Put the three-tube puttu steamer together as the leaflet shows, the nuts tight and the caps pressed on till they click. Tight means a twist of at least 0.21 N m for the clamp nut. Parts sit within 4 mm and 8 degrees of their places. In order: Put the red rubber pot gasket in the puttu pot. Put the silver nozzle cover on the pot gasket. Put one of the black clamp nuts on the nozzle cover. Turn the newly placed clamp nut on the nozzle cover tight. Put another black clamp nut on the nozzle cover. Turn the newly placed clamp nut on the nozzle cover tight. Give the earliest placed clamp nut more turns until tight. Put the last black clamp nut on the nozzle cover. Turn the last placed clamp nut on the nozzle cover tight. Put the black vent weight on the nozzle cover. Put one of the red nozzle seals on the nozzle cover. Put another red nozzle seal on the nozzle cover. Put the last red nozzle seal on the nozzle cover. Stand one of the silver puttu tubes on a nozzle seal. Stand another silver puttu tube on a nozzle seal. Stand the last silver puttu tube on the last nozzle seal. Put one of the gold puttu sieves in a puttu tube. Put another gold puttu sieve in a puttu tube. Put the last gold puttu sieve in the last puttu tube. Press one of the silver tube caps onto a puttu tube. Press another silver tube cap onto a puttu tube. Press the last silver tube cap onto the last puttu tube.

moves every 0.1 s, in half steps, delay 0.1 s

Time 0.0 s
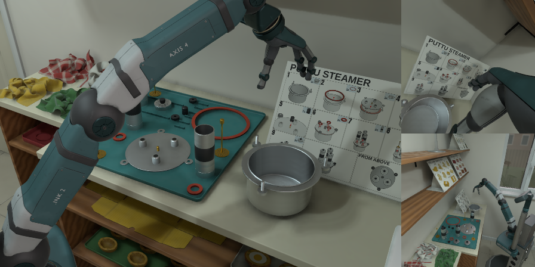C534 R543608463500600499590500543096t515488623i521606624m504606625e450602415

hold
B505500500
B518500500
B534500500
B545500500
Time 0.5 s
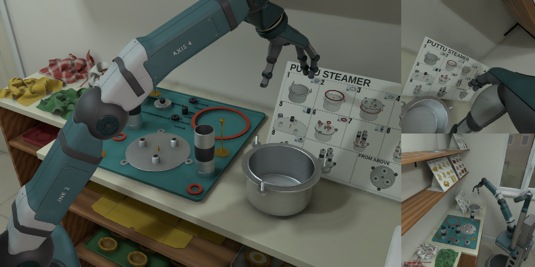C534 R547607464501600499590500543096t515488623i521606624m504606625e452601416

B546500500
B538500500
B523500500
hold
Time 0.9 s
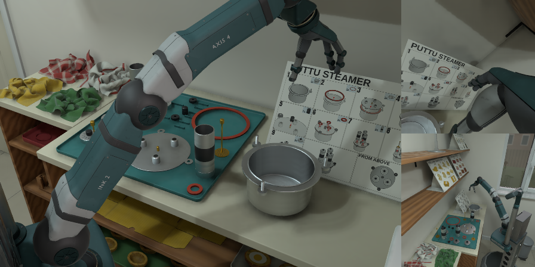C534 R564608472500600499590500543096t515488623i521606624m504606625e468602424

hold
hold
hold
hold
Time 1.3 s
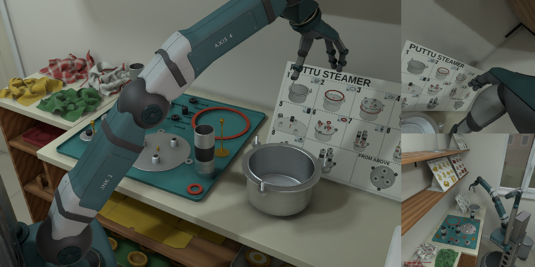C534 R564608472500600499590500543096t515488623i521606624m504606625e470602425

hold
hold
Ri499500500m500493500
Ri497500500m500467494
Ri495500500m501445473
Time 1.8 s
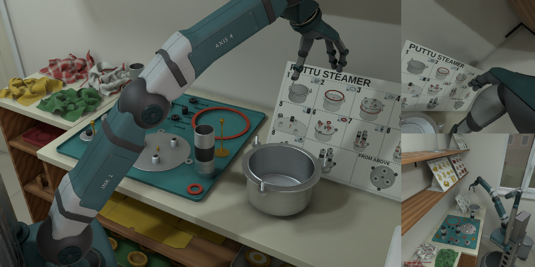C534 R564608472500600499590500543096t515488623i521606624m504605625e470602425

Ri495500500m502450457
Rm502474462
Rm501492479
hold
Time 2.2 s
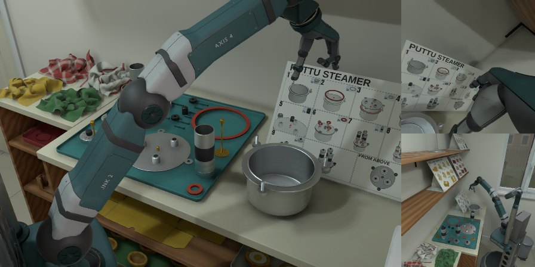C534 R564608472500600499590500543072t515488623i515605624m506545585e470602425

Rm500500494
Rm500500496
hold
R491506508500498500500t500511501i500484500
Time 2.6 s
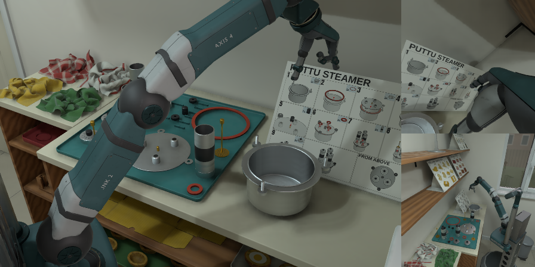C534 R564608472500600499590500543072t515488623i515605624m506544575e470602425

R476518524500494500500t500512501i500483498
R458532540500490500500t500513500i500485494
R443542553500486500500t500510496i501486484
R435548562500484500500t500511490i501489486
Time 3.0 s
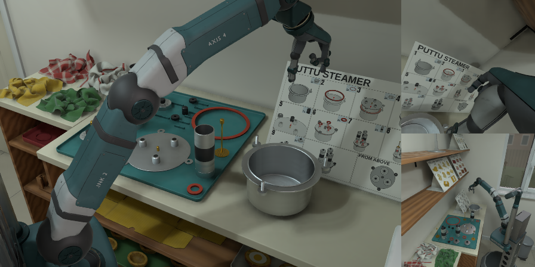C534 R561610476500600499589500545053t515498624i515589623m506543575e464597424

R432552565500484500500t500512484i501491491
R432554565500484500500t501510486i501491497
R432556565501484502500t501511492i501495500
R432558565501484502500t501510497i501495500
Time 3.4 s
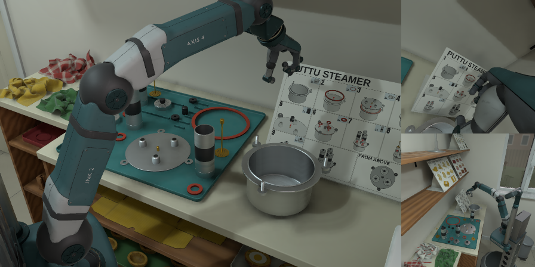C534 R546622489501600499582500557028t516515609i517573608m506543575e452592423

R433560567500484500500t500504499i500497500
R435562562500484500500t500501500
R435564562500484500500
R437566561500484500500t501503500
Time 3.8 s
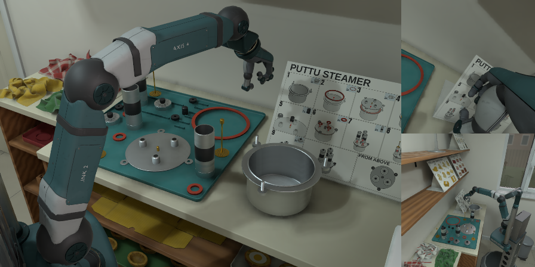C534 R533635502500600499575500566017t517523606i517568608m506543574e446590423

R438568560500484500500t500501499i500498499
R440572558501486502500t500505498i501494498m500500498
R440574558501486502500t500502499i500498499m500500499
R441574557500486500500t501506499i501495499m500500498
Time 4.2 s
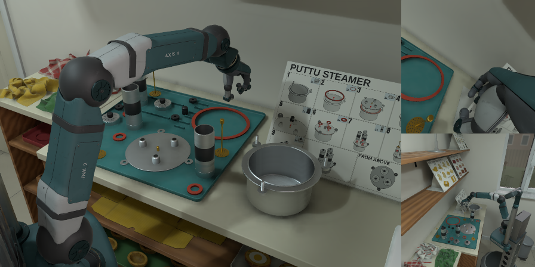C534 R522647513500600499568500573015t517525606i517567607m506543574e444590426

R441574554500486500500t500500501i499503501m500500501
R443576553500486500500t500499501
R444578552502486499500
R450582546502488499500
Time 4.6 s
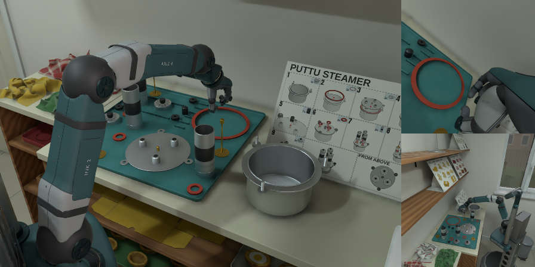C534 R509665525500600499559501581011t517528606i517566607m506543573e444592431

R459584538501490502500
R470580526
R485564513
R494542502
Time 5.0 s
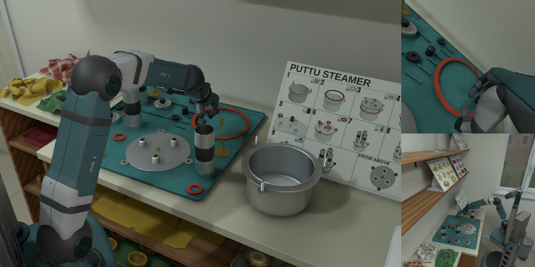C534 R501681533500600499553500585013t517527606i517567607m506543574e445595438

hold
hold
hold
R500500500
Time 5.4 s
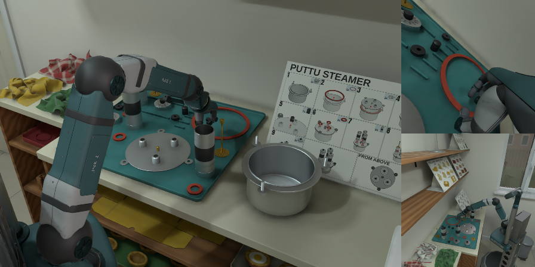C534 R500688534500600500553500585013t517527606i517567607m506543574e446596440

R503510503
R504526507
R505538509
R503540503
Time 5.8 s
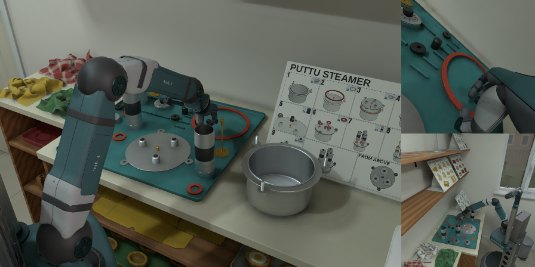C534 R500692535500600500553500585013t517527606i517567607m506543574e447597441

R502528499
hold
R500502500
hold
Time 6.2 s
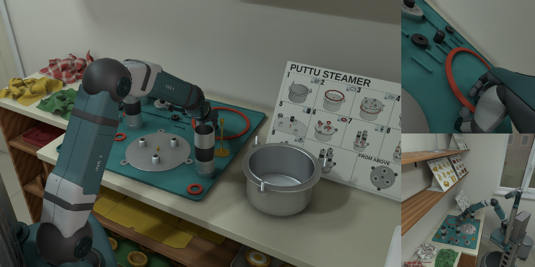C534 R501696535500600500553500585013t517527606i517567607m506543574e449599444

hold
Rt500505500i500495500
hold
R500498500i501495500
Rt500497500i500495500
Ri500495500
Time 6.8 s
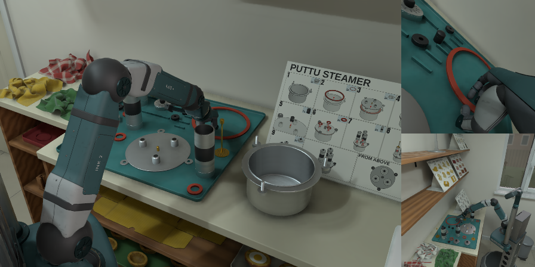C534 R500696535500600500553500585007t517531606i518563608m506543574e449599444

Ri500495500
Ri500495500
Ri500495500
Ri501495500
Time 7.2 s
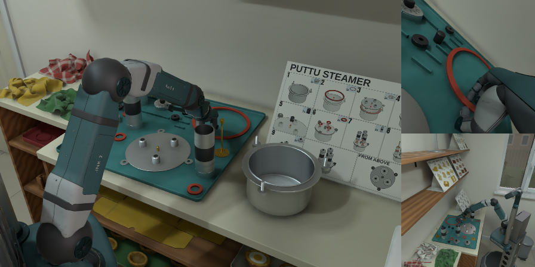C534 R500696535500600500553500585007t517528606i518557608m506543574e449599444

Rt500501500i500499499
Rt501504499i501498498m500500499
Rt501505499i501497498m500500497
hold
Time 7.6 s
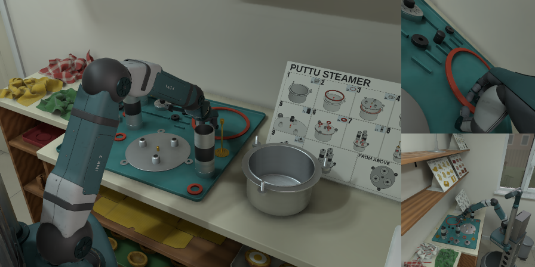C534 R501696535500600500553500585004t517529606i519554607m506543574e449599444

Rt500503499i500497499m500500497
Ri500496499m500500497
Rm500500497
Rm500500497
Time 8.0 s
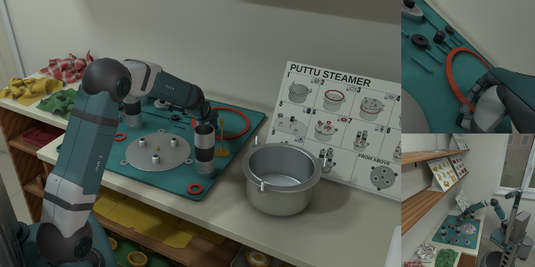C534 R500696535500600500553500585001t518532606i519553608m506543570e449599444

Ri501496498m500500497
hold
Rt500505498i502493496m500501498
Rt500509496i502489493
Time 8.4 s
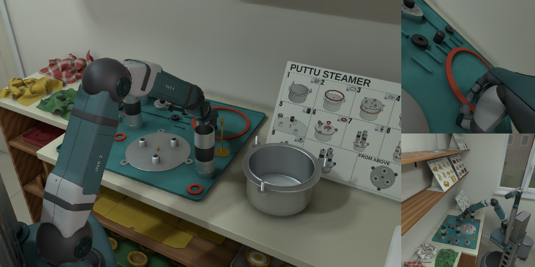C534 R501696535500600500553500585001t518532606i520553608m506543566e449599444

R500496500t500510495i501488492m500501498
R500490500t500511494i501486491
R500484500
R500480500m500500499
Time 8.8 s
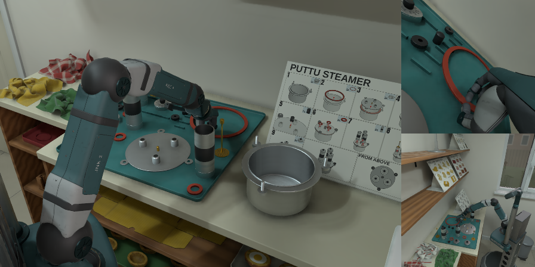C534 R501695535500600500553500585000t518534606i520553608m506545564e448599443

R500476500
R500466500500498500500
R500458500
R500452500
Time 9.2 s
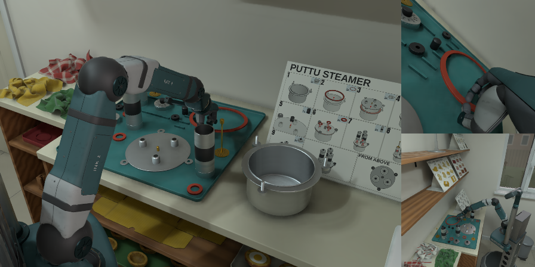C534 R501690535500600500553500585000t517534606i519553609m506545563e447597442

R500454500500500500500
R500456500
R500466500
hold
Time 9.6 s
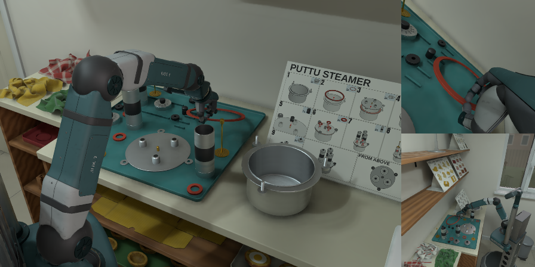C534 R501681535500600500553500585000t517535605i519553609m506545563e445595439

R500496500
Rt503509496i503486490
hold
R500510500t502506497i502488491m500501499
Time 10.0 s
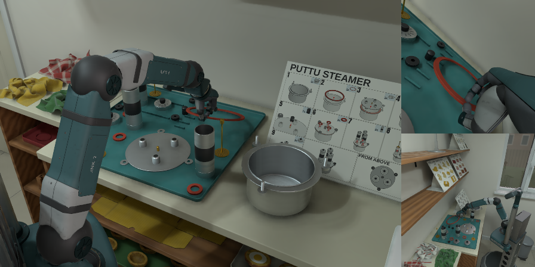C534 R501678535500600500553500585000t516535606i519553609m506545563e445595438

R500526500
R500538500t502504498i502490492
R500544500t501501500i501492495
R502544499t501500500i500493496m500500501
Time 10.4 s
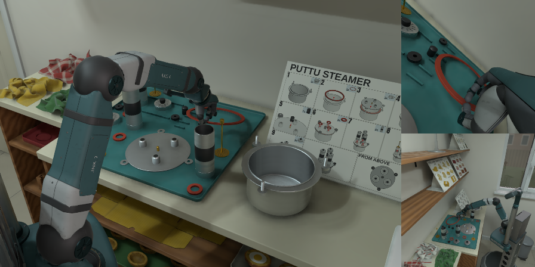C534 R500684535500600500553500585000t517534606i520553609m506546562e446596439

R502544499m500499501
R502542499m500499502
R500538500
R500528500
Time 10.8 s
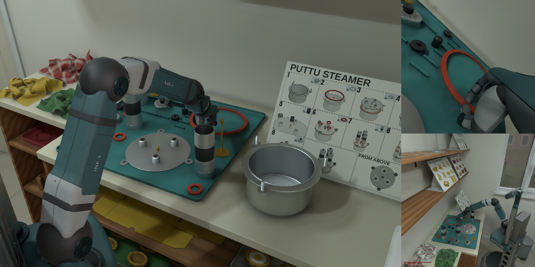C534 R501693535500600500553500585001t517533608i519553609m506544564e448598442

Ri501494496m500500501
hold
R502500499t501503498
hold
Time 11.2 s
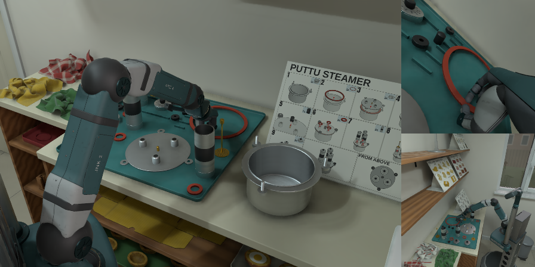C534 R500696535500600500552500585001t517532608i519553609m506544564e448599444

hold
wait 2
R504500499
Rt501503497i502493495
Rt501502498i502494496
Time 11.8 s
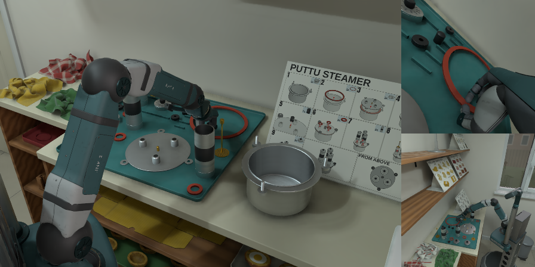C534 R501696535500600500553500585001t517532608i519553609m506544564e448599444

Ri501494496
Ri500495497
Rt500501499i500498499
Rt500499500i500501500
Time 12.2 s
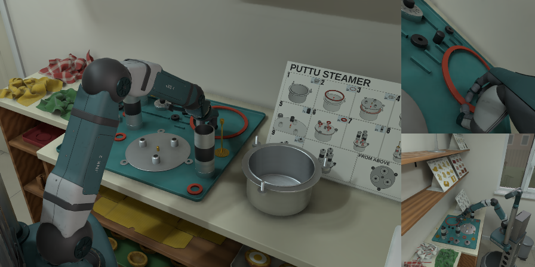C534 R501696535500600500553500585001t518532608i520553608m506544565e449599444

Rt500497500i500503500
Rt500495500i500505500
Rt499489499i499515499m500499504
Rt499494499i498512499m500500506
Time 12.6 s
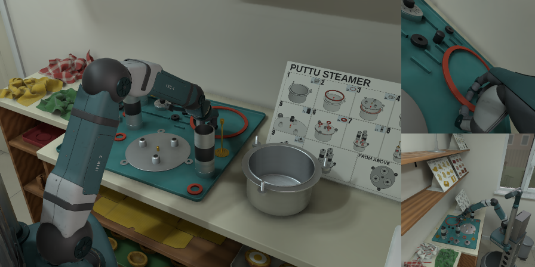C534 R501696535500600500553500585008t518528608i520557609m506544565e449599444

Rt499500499m500500506
R500498500t500504499m500500505
R499484498i499500500
R500468500m500500502
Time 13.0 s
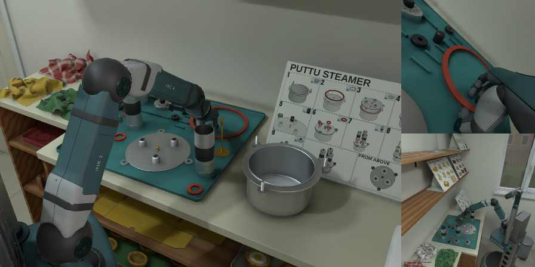C534 R501695535500600500553500585015t518526606i518568608m506544572e449599444

R500460500
R498466501m500500501
R498480501
R500492500
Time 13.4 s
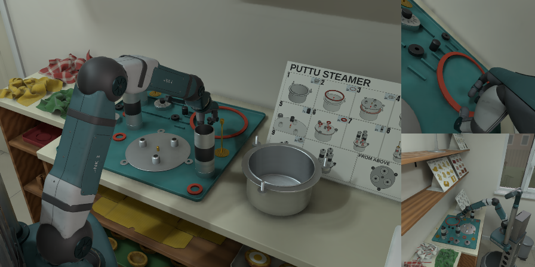C534 R501688535500600500553500585014t518527606i517567608m506544574e447597441

hold
hold
R495510504500498500500
R490522506
R491528505
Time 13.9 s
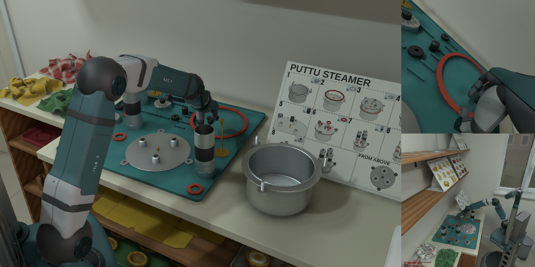C534 R500688535500600500552500585014t518527606i517567608m506544574e447597441

R497528503
R500528500
R500526500
R500514500
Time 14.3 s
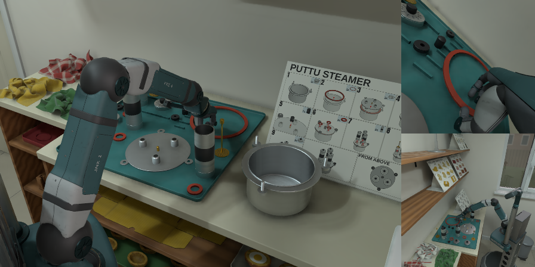C534 R499694536500600500552500586014t518527606i517567608m506544574e448599444

R500504500
hold
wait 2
Rt500505500i500495500
hold
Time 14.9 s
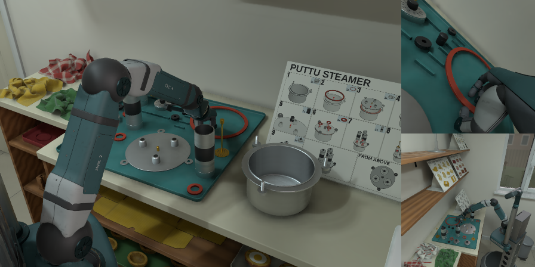C534 R499696536500600500552500586013t518527606i517567608m506544574e448599444

Ri501495500
Ri501495500
Ri501495500
Rt500502500i500495500
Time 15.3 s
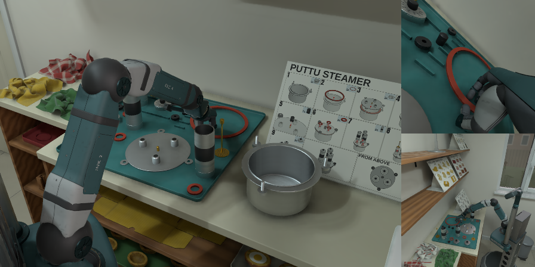C534 R499696536500600500552500586005t518532606i518561608m506544574e448599444

Rt500503500i500495500
Rt500498500i500495500
Ri501495500
Rt500502499i500499499
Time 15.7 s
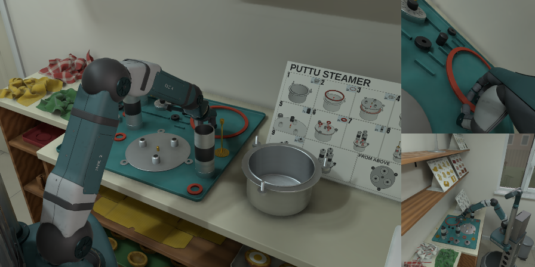C534 R499696536500600500552500586003t518532606i519555608m506544574e448599444

Rt500506498i500499498m500500497
hold
Ri501497499m500500497
Ri501496498m500500497
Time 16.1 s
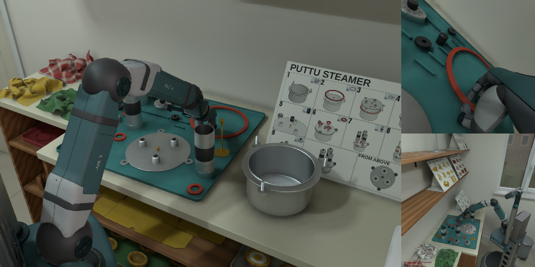C534 R499696536500600500552500586001t518534606i519556608m506544572e448599444

Rm500500497
Rm500500497
hold
Rt501504499i501495498m500500497
Rt501507497i501492496
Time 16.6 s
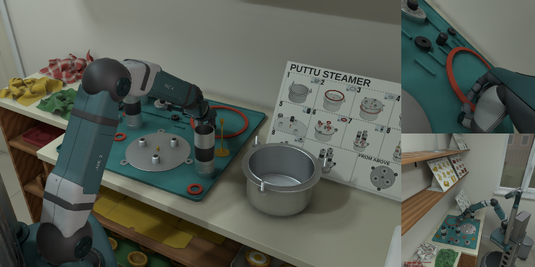C534 R499696536500600500552500586000t518535606i519555608m506544567e448599444

Rt501511494i502489493m500501498
R500494500i502489493m500501498
R499488498t501512494i502488493m500501498
R500482500
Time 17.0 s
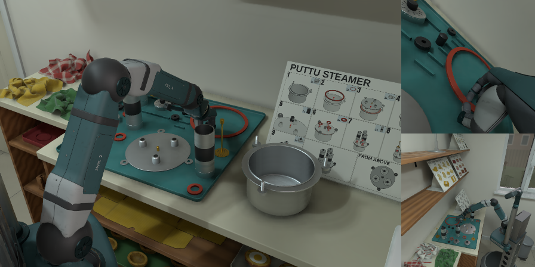C534 R499696536500600500552500586000t518535605i519554608m506545564e448599444

R500480500m500500499
R500470500
R500460500
R500454500
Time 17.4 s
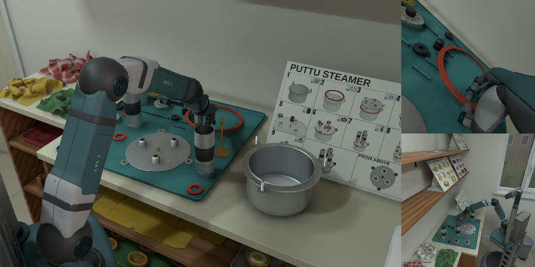C534 R499690536500600500552500586000t517536605i521554608m507545563e447598442

R500454500
R499456498
R498460501
R498474501t503510496i500488492
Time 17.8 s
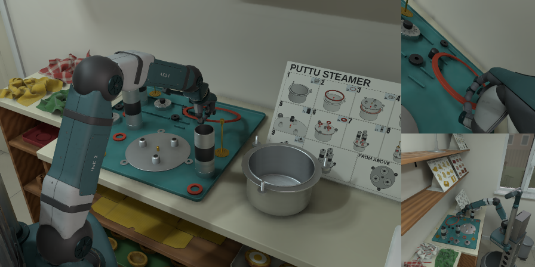C534 R499681536500600500552500586000t517536605i521554608m507545563e445596439

hold
hold
hold
hold
R505504490
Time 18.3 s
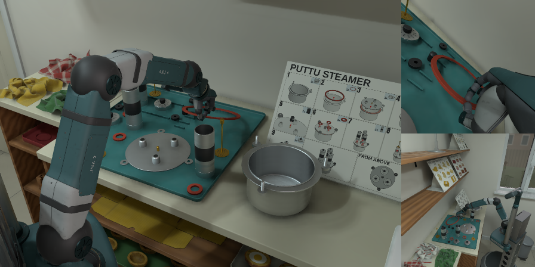C534 R499679536500600500552500586000t516536605i520554609m507545563e445595439

R508506485500502500500t504508497i501489492
R510506481500504500500i501490493
R510508481500504500500t504507498i501491493
R508514482i501491494
